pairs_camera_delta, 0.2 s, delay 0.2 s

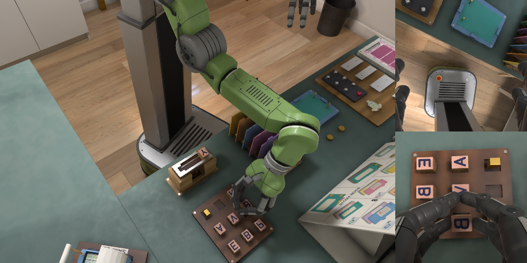R 120 193 778, -39 75 53, -60 -65 48, 0, tips 18 -8 145, 18 6 146, -18 20 147, -18 -19 147. L 328 -361 944, 10 82 57, -47 54 -70, 126, tips 18 74 147, 18 -74 147, -18 -74 147, -18 74 147. Base. Camera 805, 1 -59 -81

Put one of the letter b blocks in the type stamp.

R: position x=-27 y=-64 z=-44 rotation rx=-0.1 ry=-0.3 rz=+0.2 thumb thumb_x=+0 thumb_y=+2 thumb_z=-1 index index_x=+0 index_y=-3 index_z=-1 middle middle_x=+0 middle_y=-6 middle_z=-2 ring ring_x=+0 ring_y=+6 ring_z=-2 | L: position x=+0 y=+0 z=+0 rotation rx=-0.1 ry=+0.0 rz=+0.0 | base forward=+0 left=+0 turn_left=+0.0
